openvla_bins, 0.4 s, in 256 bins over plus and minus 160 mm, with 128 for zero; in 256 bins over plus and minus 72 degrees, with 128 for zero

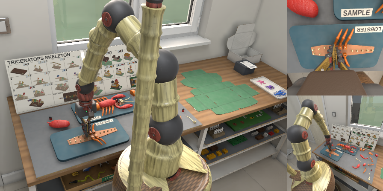R -287 182 1375, -9 82 56, 87 -21 45, 0. Base. Camera 1000, 9 -82 -56

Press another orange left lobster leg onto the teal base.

143 95 115 128 123 125 50 128 128 128
